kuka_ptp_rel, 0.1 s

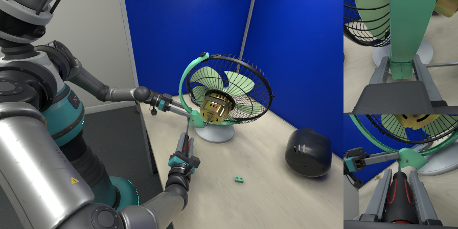R joints 64 59 -113 93 -132 -48 51, 431 -106 77, 50 87 4, 71 -38 -59, 30. L joints 18 33 -40 117 7 -43 32, 496 38 90, 84 -42 -35, -45 -89 -1, 38. Torso joints 156. Camera 256 -515 507, 22 78 -58, 95 -30 -3

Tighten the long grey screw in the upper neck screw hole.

R: PTP_REL {A1 0.50, A2 0.16, A3 -0.65, A4 0.78, A5 1.62, A6 0.70, A7 5.63}
R: GRIP(0.0)
L: GRIP(26.0)
